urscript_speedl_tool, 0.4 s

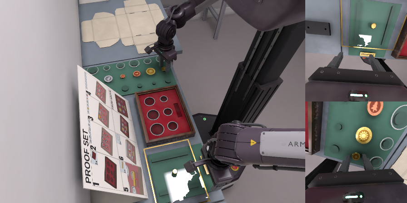R 50 789 775, 0 100 0, -60 0 80, 38. L 174 723 234, 0 100 0, -23 0 97, 81. Base. Camera 822, -1 81 58, 100 1 0

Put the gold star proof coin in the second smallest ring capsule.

speedl(in_tool([0.000, 0.000, 0.011, 0.00, 0.00, 0.00]), a=5) # right
rq_move(167) # right
speedl(in_tool([0.000, 0.000, 0.000, 0.00, 0.00, 0.00]), a=5) # left
rq_move(67) # left
set_base([0.000, 0.000, 0.000])
